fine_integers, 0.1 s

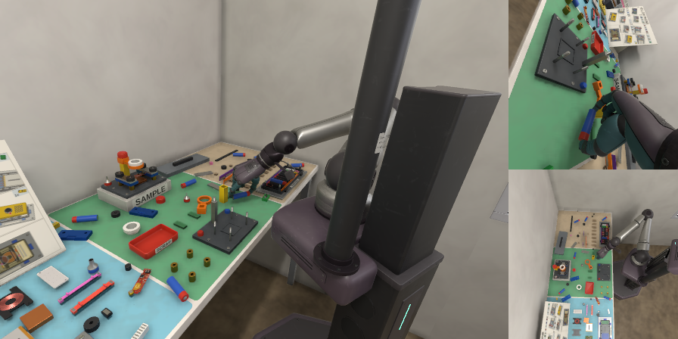R 385 119 42, 41 -1 -91, 3 100 0, 41, tips 15 7 124, 15 82 126, 6 44 67, -10 40 60, -21 39 54. Base. Camera -301 518 487, 77 -50 -41, -52 -85 6
38496,11888,4164,393,27209,-45,4075,1496,724,12445,1511,8237,12557,601,4361,6708,-961,3976,5952,-2104,3950,5376,0,0,0

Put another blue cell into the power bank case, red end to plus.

39140,9281,6972,2673,27104,-537,2583,1504,1841,12381,1592,7144,12464,600,4360,6454,-967,4035,5781,-2102,4046,5211,1,-9,0
